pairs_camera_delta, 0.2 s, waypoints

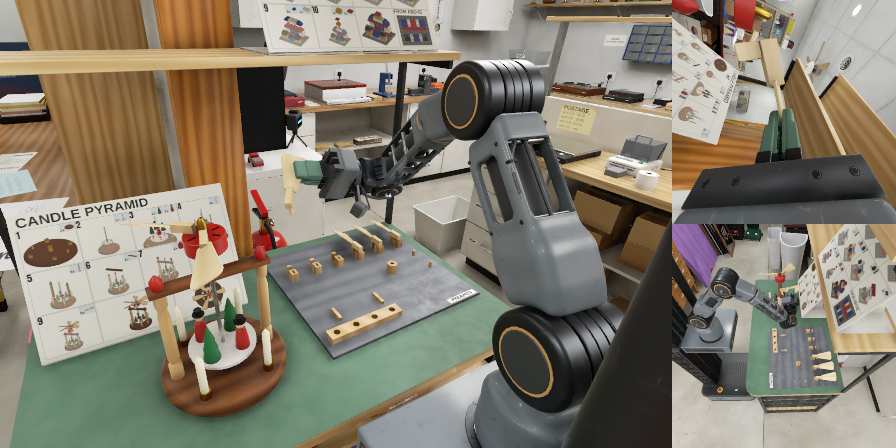R -69 -100 741, -92 -1 -39, 34 -54 -77, 2. Base. Camera 622, 2 -88 -47

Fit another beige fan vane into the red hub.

position x=-29 y=-13 z=-17 rotation rx=-5.1 ry=-6.3 rz=+0.3 grip=-2 | base forward=+0 left=+0 turn_left=+0.0
